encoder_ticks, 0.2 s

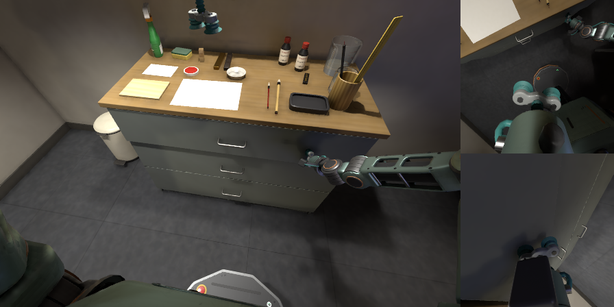R joints 97 31 32 90 -6 27 34, 683 -231 56, 76 23 -61, -59 -17 -79, 40. L joints 160 0 29 72 50 -85 120, 521 127 582, 2 -12 -99, -61 -79 8, 40. Torso joints 538. Camera 125 12 718, 62 10 -78, 17 -99 0
3154,2399,2407,3074,1977,2361,2435,40,3870,2052,2378,2869,2614,1086,3411,40,538

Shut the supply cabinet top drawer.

3153,2395,2410,3060,1980,2350,2439,40,3869,2052,2378,2868,2614,1086,3411,40,538
